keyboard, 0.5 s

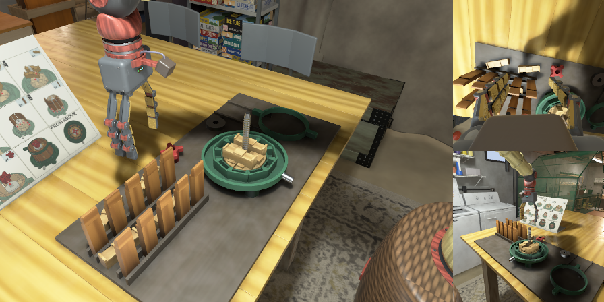R -169 401 541, 1 100 -1, 32 0 95, 95. Camera 558, 1 63 78, 100 -2 0

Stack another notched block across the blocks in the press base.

> a1 f27 w2
